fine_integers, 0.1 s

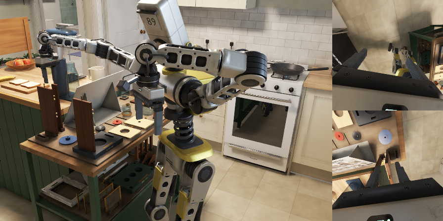R 453 -523 347, 0 1 -100, 87 50 0, 42. L 328 325 425, 0 0 -100, 0 -100 0, 110. Base. Camera 694 1054 804, -47 -80 -38, -87 50 1
45344,-52334,34749,-15731,-27075,-174,4178,32824,32484,42523,31409,14,15,11000,0,0,0

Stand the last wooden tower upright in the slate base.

46524,-55265,33151,-15729,-27227,-24,4178,32831,32482,42517,31410,14,-2,11000,-15,0,-3
